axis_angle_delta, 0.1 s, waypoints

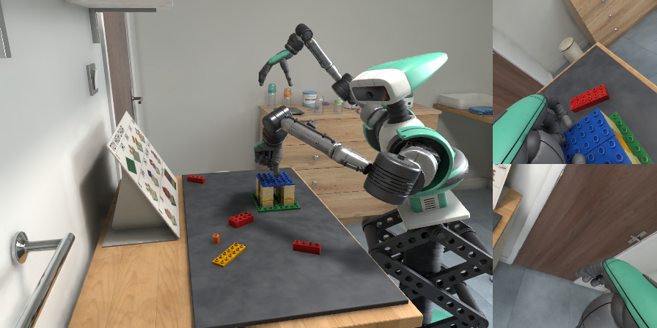R 541 -278 312, 0 -1 -100, 100 0 0, 96, tips 15 -12 123, 21 106 124, 4 106 125, -13 107 122, -28 104 102. L 499 205 98, 0 0 -100, -32 95 0, 22, tips 16 -21 106, 17 -73 108, 6 -44 73, -10 -40 64, -21 -39 57. Base. Camera 391 1316 513, 16 -93 -32, -99 -17 -1

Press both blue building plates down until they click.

right position: 0.0 0.1 0.0; rotation: 0.75 0.31 -0.59 0.4; thumb: 0.0 0.0 0.0
left position: -1.2 3.6 0.2; rotation: 0.00 0.00 1.00 9.0; gripper: 1.7; thumb: 0.0 -0.3 0.0; index: 0.1 0.5 0.0; middle: 0.0 0.0 0.1; ring: 0.0 0.0 0.2; little: 0.1 0.0 0.2
base: 0.0 0.0 0.0
